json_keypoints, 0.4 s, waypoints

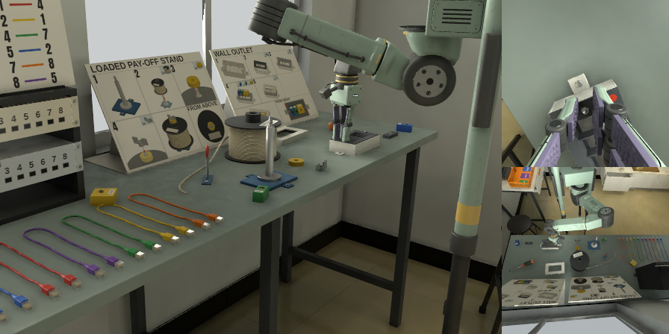R 466 -276 56, 0 0 -100, 77 -63 0, 16. Base. Camera 94 1282 464, 37 -88 -31, -92 -39 1
{"arm": {"points": [465.4, -276.3, 176.3, 452.1, -264.8, 56.3, 479.7, -287.3, 56.4]}, "base": [0.0, 0.0, 0.000]}

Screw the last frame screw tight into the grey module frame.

{"arm": {"points": [465.5, -275.6, 175.8, 451.4, -265.0, 55.7, 480.3, -286.0, 55.8]}, "base": [-0.2, 0.2, 0.000]}
